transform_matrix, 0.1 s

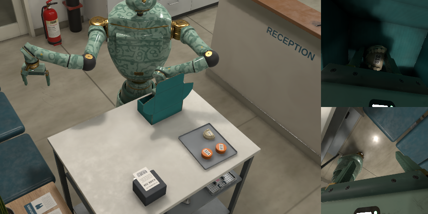R 430 -547 188, 0 0 -100, 0 -100 0, 110. L 406 149 19, 20 12 -97, 51 -86 0, 54. Base. Camera 1922 21 1466, -72 5 -69, 2 100 5
right matrix: 1.000 0.000 -0.001 0.430 0.000 -1.000 0.000 -0.547 -0.001 0.000 -1.000 0.188; gripper: 0.110
left matrix: 0.835 0.511 0.203 0.406 0.498 -0.859 0.116 0.149 0.234 0.004 -0.972 0.019; gripper: 0.054
base: 0.000 0.000 0.000

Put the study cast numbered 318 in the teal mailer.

right matrix: 1.000 0.000 0.000 0.430 0.000 -1.000 0.000 -0.547 0.000 0.000 -1.000 0.188
left matrix: 0.835 0.511 0.202 0.406 0.498 -0.859 0.116 0.148 0.233 0.003 -0.972 0.018; gripper: 0.067
